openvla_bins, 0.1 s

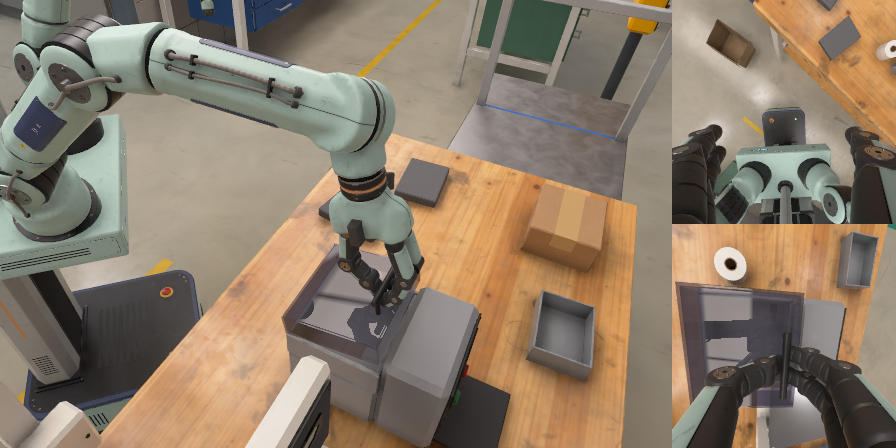R 71 94 711, 20 79 58, 87 13 -47, 0, tips 0 -9 176, 15 8 177, -15 8 177. L -277 -483 988, -3 72 69, 31 66 -68, 152, tips 0 92 177, 15 -91 178, -15 -91 178. Camera 805, 3 -72 -69

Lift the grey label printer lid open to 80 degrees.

121 120 125 124 134 122 0 128 128 128 128 128 128 128 128 128 128 128 128 128 128 128 255 128 128 128 128 128 128 128 128 128
